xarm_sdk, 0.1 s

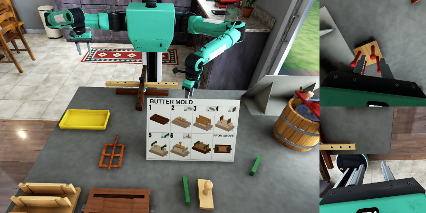R 404 -385 285, 0 0 -100, 15 -99 0, 46. L 647 230 155, 0 0 -100, -85 53 0, 40. Base. Camera 1465 60 787, -76 1 -65, -1 100 2
right.set_servo_cartesian([404.0, -384.6, 284.6, 179.9, 0.0, 8.7])
right.set_gripper_position(355)
left.set_servo_cartesian([646.6, 229.5, 155.4, -180.0, 0.1, -122.0])
left.set_gripper_position(309)
base.move(0.0, 0.0, 0.0)

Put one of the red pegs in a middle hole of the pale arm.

right.set_servo_cartesian([404.1, -384.5, 284.5, 179.9, 0.0, 8.7])
left.set_servo_cartesian([646.4, 229.7, 155.1, -180.1, 0.0, -121.9])
base.move(-0.1, 0.0, 0.0)
